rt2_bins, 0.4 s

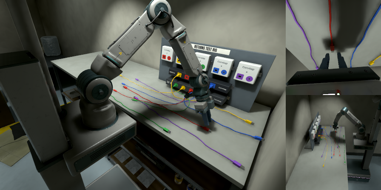R 490 -318 55, 3 -42 -91, 100 7 0, 26. Base. Camera -162 -503 551, 60 62 -51, 72 -69 2

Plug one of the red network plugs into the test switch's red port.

0 127 127 125 128 128 128 195 128 128 128
